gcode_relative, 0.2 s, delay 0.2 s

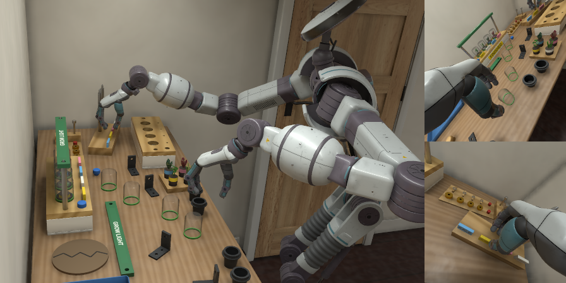R 952 -147 957, 0 0 -100, 98 19 0, 22, tips 21 37 153, 33 79 154, 9 80 155. L 433 436 1033, 0 -1 -100, -100 9 0, 61, tips 22 -17 153, 34 -98 155, 9 -99 154. Base. Camera 327 1684 1732, 8 -92 -39, -99 -13 9

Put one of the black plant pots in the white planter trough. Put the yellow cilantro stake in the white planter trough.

T1 G91 G1 X0.0 Y0.0 Z0.0 A0.0 B0.0 C0.0 S22.3
T2 G91 G1 X-26.1 Y36.3 Z-13.1 A0.0 B-0.3 C-0.5 S60.7
